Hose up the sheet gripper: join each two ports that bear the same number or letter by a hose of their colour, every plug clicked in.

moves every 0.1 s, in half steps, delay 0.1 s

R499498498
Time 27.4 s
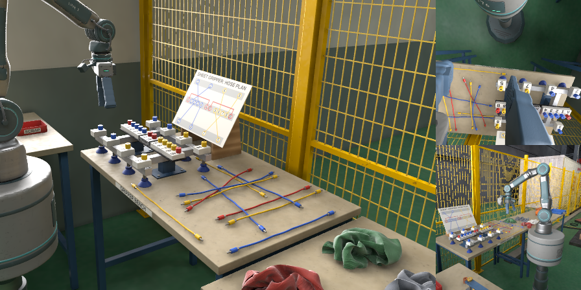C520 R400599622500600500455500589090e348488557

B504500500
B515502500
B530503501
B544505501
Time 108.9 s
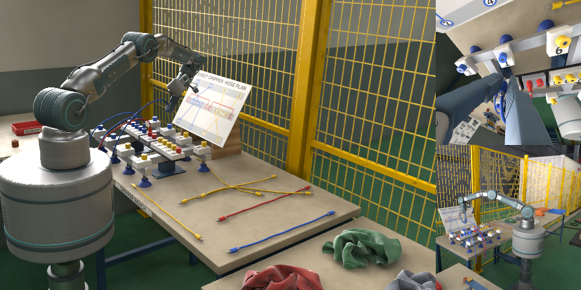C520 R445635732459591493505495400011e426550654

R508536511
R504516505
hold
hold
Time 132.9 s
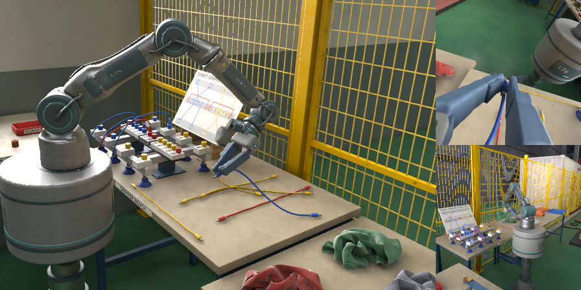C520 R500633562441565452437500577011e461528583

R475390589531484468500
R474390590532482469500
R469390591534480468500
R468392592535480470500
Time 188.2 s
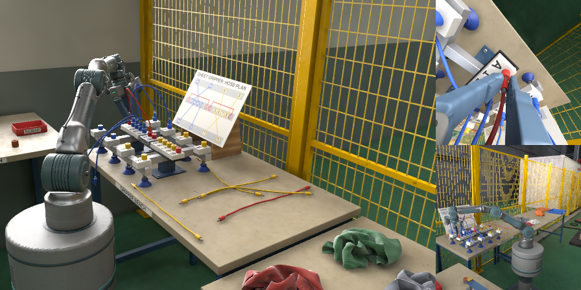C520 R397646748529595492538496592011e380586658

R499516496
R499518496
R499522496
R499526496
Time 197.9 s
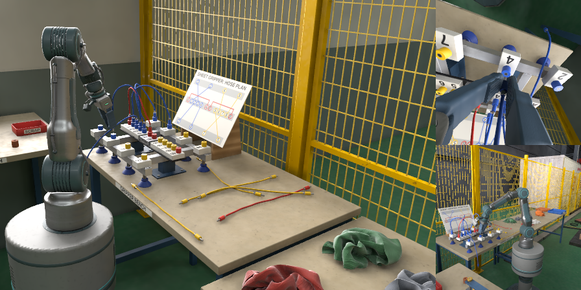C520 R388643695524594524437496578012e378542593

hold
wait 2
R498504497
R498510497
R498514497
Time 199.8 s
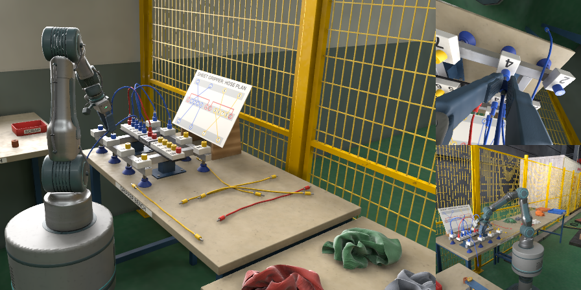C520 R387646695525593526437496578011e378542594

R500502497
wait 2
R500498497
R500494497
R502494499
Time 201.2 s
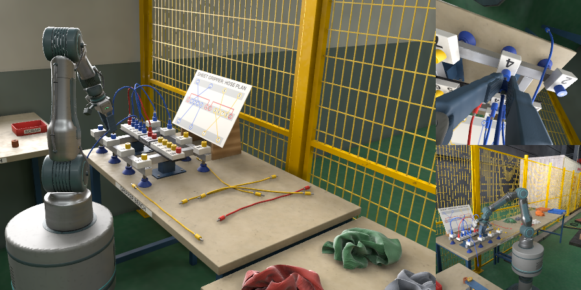C520 R388647695524594524437496578012e378543595

R499506498
hold
hold
R499508498
R499514498
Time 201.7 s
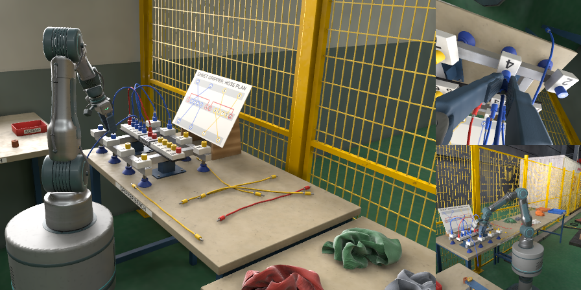C520 R388648695524594524437496578012e378543595

R499520498
R499524498
hold
R499518498
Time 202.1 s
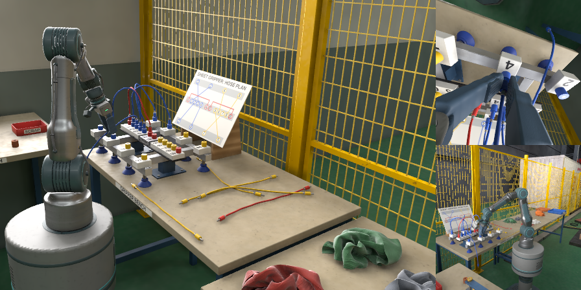C520 R388649695525593525437496578011e378543596

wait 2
R499512498
R499504498
R499500498
R499494498
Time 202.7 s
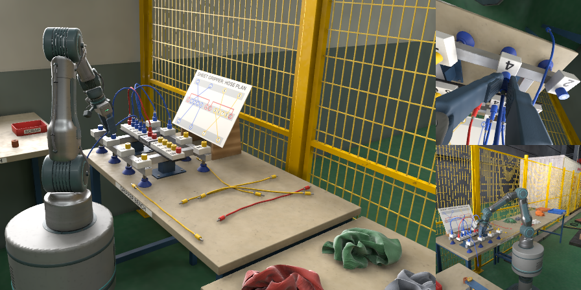C520 R388649695525594525437496578012e378543596

hold
hold
R499494498500500500510
R499494498500500500506
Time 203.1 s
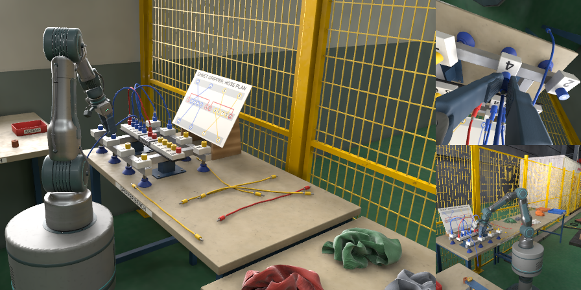C520 R388649695524594524437496578012e378543596

hold
hold
R500492497
R504472502
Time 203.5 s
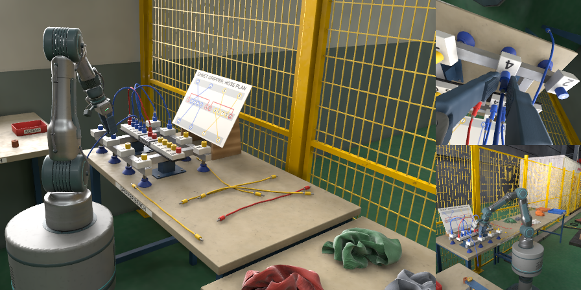C520 R388649695524594524437496578018e378543596

R509454506
R510462503
R508482497
R504498492
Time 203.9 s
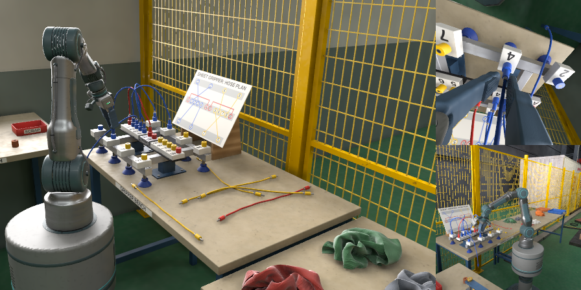C520 R389642696524594524437496578018e378542594

hold
hold
R499498498500500500482
hold
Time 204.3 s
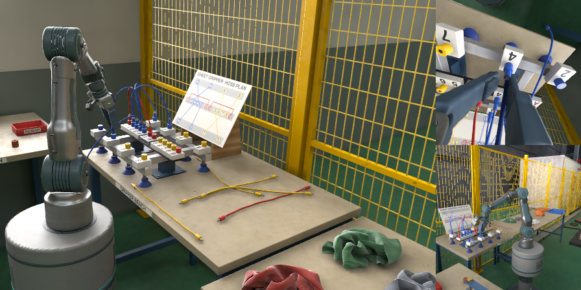C520 R390642696524594524437496578018e379542593

hold
hold
hold
hold
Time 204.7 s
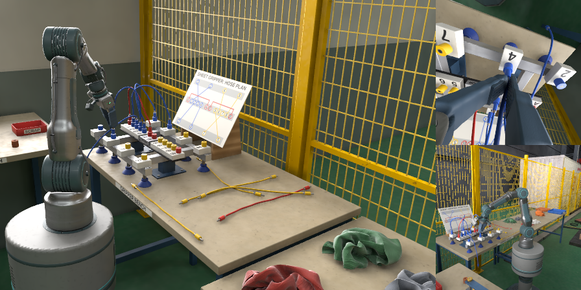C520 R390642696524594524437496578004e379542594

hold
R499502496
R499508496
R500512497
R500516497
R500518497
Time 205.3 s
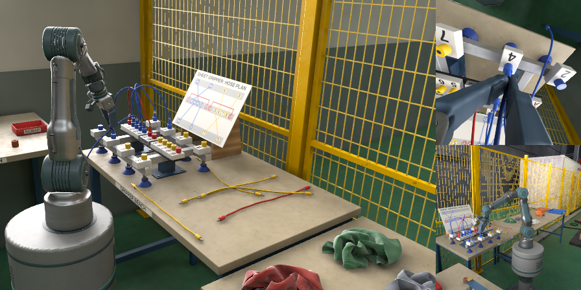C520 R390643696524594525437496578004e379542594

R500518497
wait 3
R502508496
R502500496499500498516
R502498496
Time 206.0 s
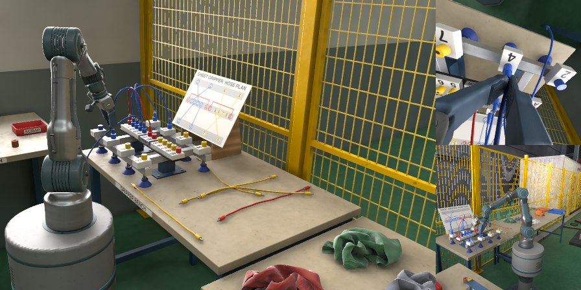C520 R390643696524594525437495578004e379542594

R500498497500500500500
hold
hold
hold
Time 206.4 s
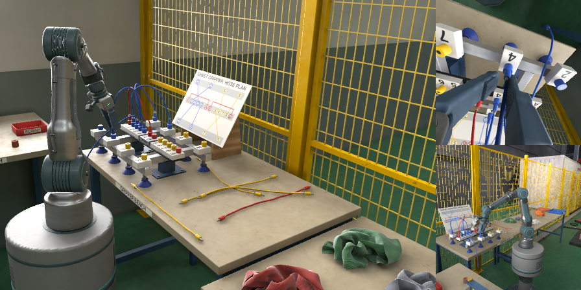C520 R390643696524594524437496578020e379542594

hold
R497498502
R491494504500500500504
R478484494
R461474476
R431476469501502504500
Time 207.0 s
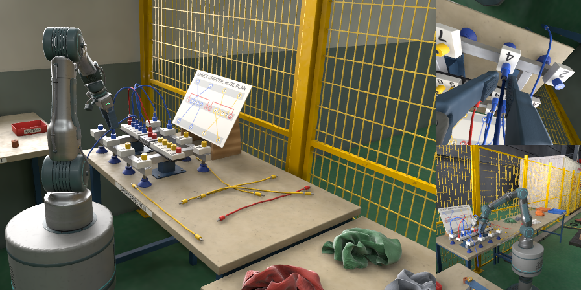C520 R388642696524594524437496578020e378542594

R404490476500504510500
R385514491496504515500
R383534505495504513500
R396558520493502507500
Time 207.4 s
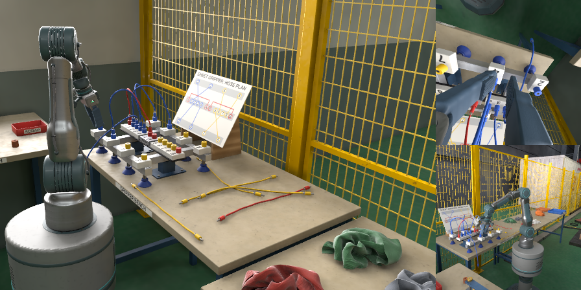C520 R371640692520595524439493579024e376542591

R413574530493500500500
R431586537493500497500
R444584538495500496500
R459568532496500495500
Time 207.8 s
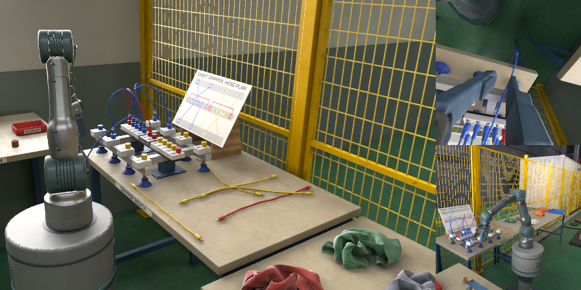C520 R353654697519596518440497580024e368547606

R472550523
R485526511499498498500
R494508502
hold
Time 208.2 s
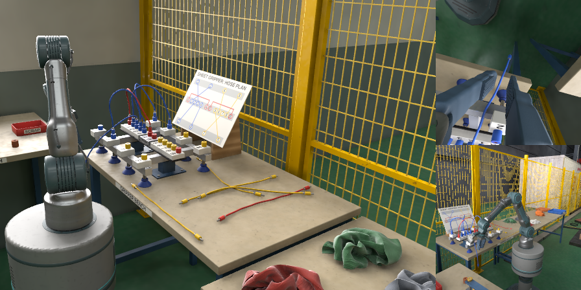C520 R346666702522596516440501580024e362552617

hold
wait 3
R502498499
hold
R502498499
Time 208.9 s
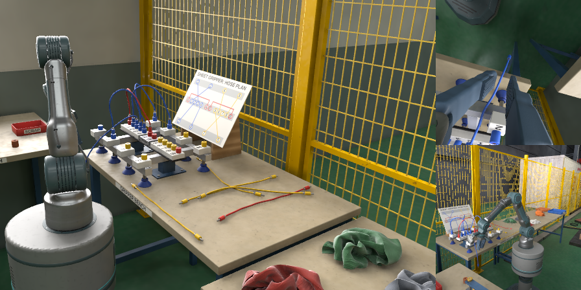C520 R346666702522596516440501580024e362552618

hold
R500498497
hold
R495514494
R486542488501496502500
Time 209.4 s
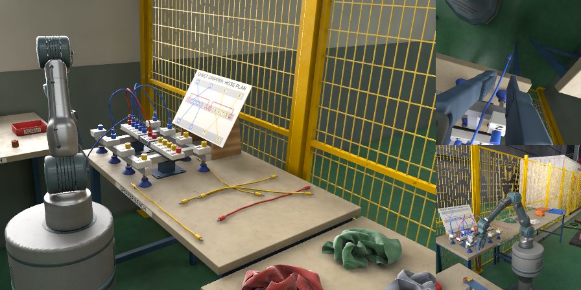C520 R346666702522596516440500580024e362552618

R479576481501490504500
R475600476502488506500
R480616480500486507500
R487620489500486507500
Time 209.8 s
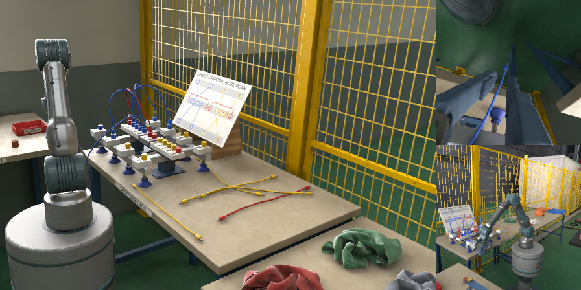C520 R343680699519597517436499577024e359555622

R501608502500490507500
R516584516
R526558523501498502500
R525538524
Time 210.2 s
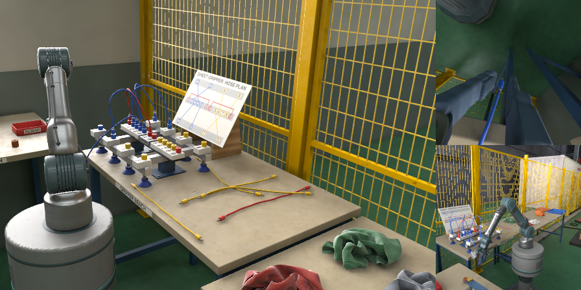C520 R344703700514597518431496572024e356564633

R517520517
R507506507
hold
hold
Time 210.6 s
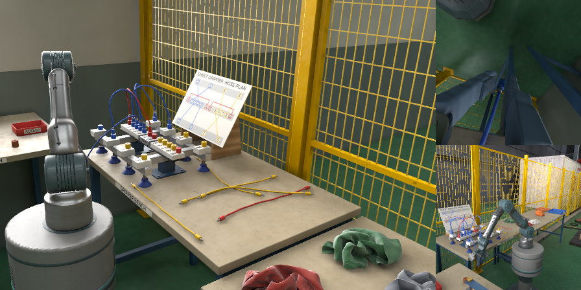C520 R346707703514597518430496572024e357568638

hold
R503504500503500500500
R507510503504500499500
R510514503504500499500
R507510503504500499495
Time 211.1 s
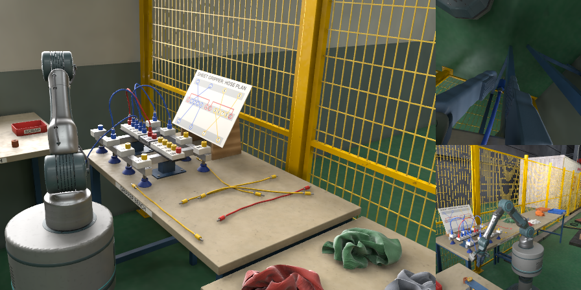C520 R347709704514597520430495572024e357568639

R506506498
R505500496502500499500
hold
R500498497
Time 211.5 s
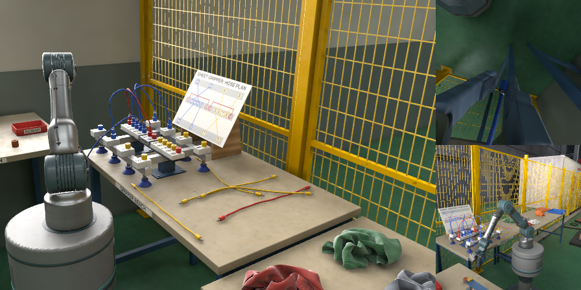C520 R348710704514597521430494572024e357569640

hold
R500498497502500499481
hold
hold
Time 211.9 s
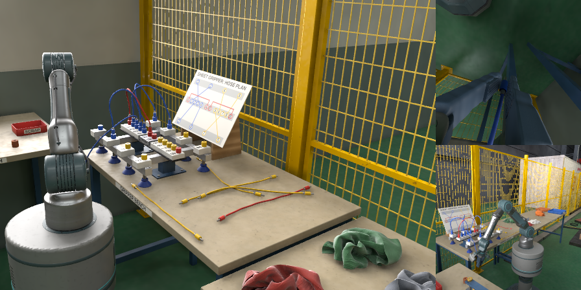C520 R349711704514597522430494572015e357569640

hold
hold
hold
R477486482
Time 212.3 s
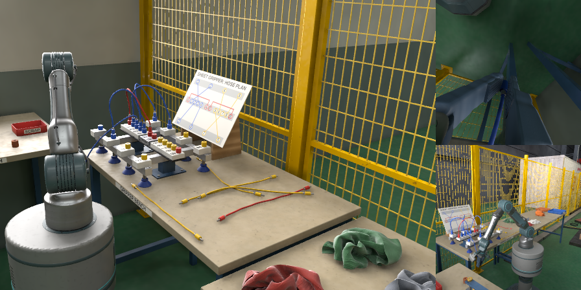C520 R349710704515596522430494572012e357569640

R458470469500502500500
R454430474503508500500
R470396492505514504500
R487374509507520507500
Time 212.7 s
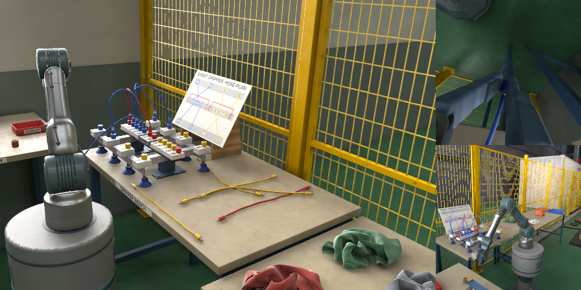C520 R342702700515596523433493574012e355565634

R501370522506524508500
R513370532504526505500
R521374536501524504500
R530376538500524503500
